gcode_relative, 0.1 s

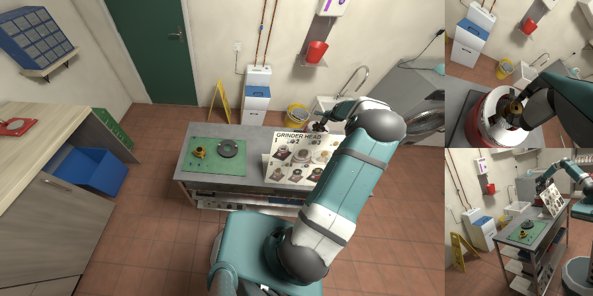R 739 -194 160, 0 0 -100, 96 -29 0, 14, tips 15 26 124, 16 65 125, 7 45 63. Base. Camera 9 192 796, 55 15 -82, 27 -96 0

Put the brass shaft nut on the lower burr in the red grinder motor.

G91 G1 X0.0 Y0.2 Z-1.7 A0.0 B0.0 C0.0 S0.4
